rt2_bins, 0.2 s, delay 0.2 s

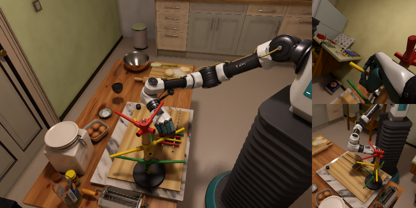R 447 -301 1012, 0 66 -76, 28 72 63, 1, tips 18 35 106, 19 56 108, 7 45 63, -10 42 56, -22 41 51. Base. Camera 802 108 1712, -40 -61 -69, -82 58 -3

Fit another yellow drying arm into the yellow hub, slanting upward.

0 129 127 128 128 128 128 255 128 128 128 128 128 128 128 128 128 128 128 128 128 128 128 128 128 128
